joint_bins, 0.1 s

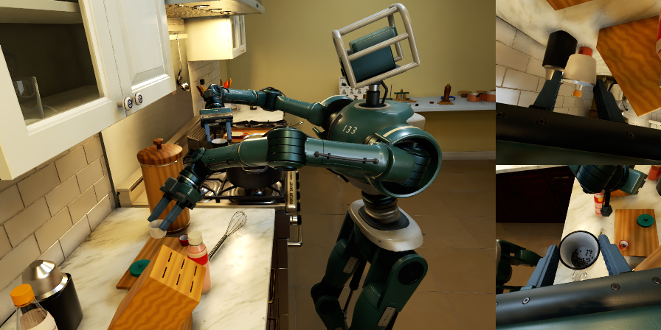R joints 102 53 -86 90 -38 69 -57, 486 -129 1234, -2 82 -57, 100 3 1, 57. L joints 106 7 -121 69 -119 79 107, 672 139 1107, 65 50 -58, -62 79 -1, 46. Torso joints 464. Base. Camera 506 925 1565, -10 -92 -38, -99 13 -6

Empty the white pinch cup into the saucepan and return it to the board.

128 128 128 128 128 128 128 121 136 129 133 130 133 134 122 96 128 128 128 128
